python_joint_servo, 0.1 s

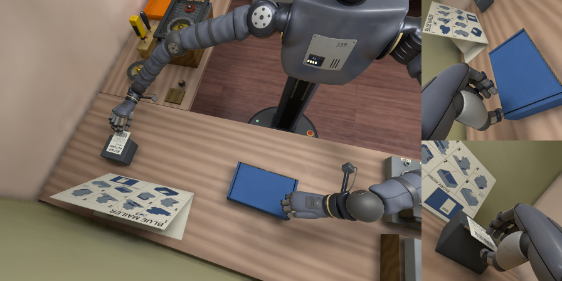R joints 46 72 -114 34 80 63 38, 473 -749 85, 74 -10 -66, 67 3 74, 27, tips 15 26 124, 21 67 125, 4 69 125, -12 68 122, -27 70 109. L joints 82 31 -87 83 103 -55 -38, 575 38 177, 6 0 -100, -12 99 -1, 26, tips 15 -26 124, 21 -67 125, 4 -67 125, -13 -68 121, -27 -70 109. Torso joints 723. Base. Camera 716 -125 929, -33 -23 -91, -33 94 -11
right.servo_j([0.795, 1.264, -1.995, 0.592, 1.392, 1.097, 0.668])
right.gripper.move(0.027)
right.move_thumb(0.015, 0.026, 0.124)
right.move_index(0.021, 0.067, 0.125)
right.move_middle(0.004, 0.069, 0.125)
right.move_ring(-0.012, 0.068, 0.122)
right.move_little(-0.027, 0.070, 0.109)
left.servo_j([1.436, 0.539, -1.524, 1.454, 1.800, -0.957, -0.672])
left.gripper.move(0.026)
left.move_thumb(0.015, -0.026, 0.124)
left.move_index(0.021, -0.067, 0.125)
left.move_middle(0.004, -0.067, 0.125)
left.move_ring(-0.013, -0.068, 0.121)
left.move_little(-0.027, -0.070, 0.109)
torso.move(0.723)
base.move(0.000, 0.000, 0.000)

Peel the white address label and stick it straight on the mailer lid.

right.servo_j([0.775, 1.220, -1.993, 0.516, 1.395, 1.102, 0.705])
right.gripper.move(0.020)
right.move_thumb(0.015, 0.029, 0.124)
right.move_index(0.021, 0.062, 0.125)
right.move_middle(0.004, 0.064, 0.125)
right.move_ring(-0.012, 0.063, 0.122)
right.move_little(-0.027, 0.065, 0.109)
left.move_middle(0.004, -0.068, 0.125)
